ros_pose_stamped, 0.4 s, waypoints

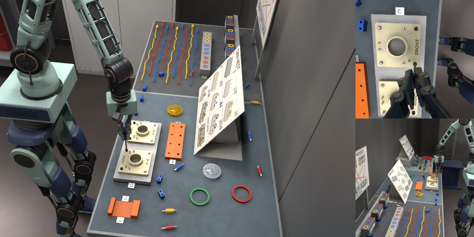R 362 -115 136, 0 -1 -100, -96 -28 0, 4. Base. Camera 589 -889 1001, -4 71 -70, 99 9 4
pose: {position: {x: 0.3621, y: -0.1151, z: 0.1357}, orientation: {x: 0.801, y: -0.598, z: 0.001, w: 0.002}}
gripper: {position: 0.0037}
base: {forward: 0.0000, left: 0.0000, turn_left: 0.000}

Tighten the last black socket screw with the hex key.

pose: {position: {x: 0.3599, y: -0.1139, z: 0.1326}, orientation: {x: 0.430, y: -0.903, z: -0.001, w: 0.003}}
gripper: {position: 0.0000}
base: {forward: -0.0002, left: 0.0000, turn_left: 0.000}
